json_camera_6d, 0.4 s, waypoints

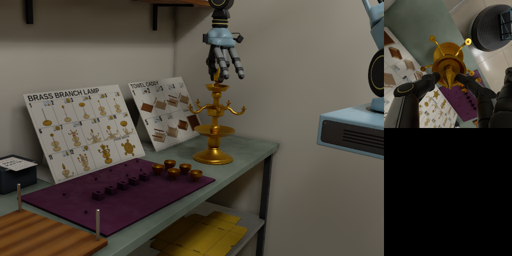R 95 -197 1537, -4 97 22, 40 22 -89, 35, tips 0 -30 176, 30 125 157, 0 28 178, -30 125 157. Camera 476, 5 -97 -23
{"arm": {"position": [0.095, -0.197, 1.537], "rotation": [0.915, -0.056, 0.399, 0.401, 0.219, -0.889], "gripper": 0.035, "thumb": [0.000, -0.030, 0.176], "index": [0.030, 0.125, 0.157], "middle": [0.000, 0.028, 0.178], "ring": [-0.030, 0.125, 0.157]}}

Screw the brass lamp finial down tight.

{"arm": {"position": [0.095, -0.195, 1.537], "rotation": [0.999, 0.032, 0.039, 0.031, 0.220, -0.975], "gripper": 0.011, "thumb": [0.000, -0.019, 0.173], "index": [0.030, 0.121, 0.161], "middle": [0.000, 0.012, 0.174], "ring": [-0.030, 0.121, 0.161]}}
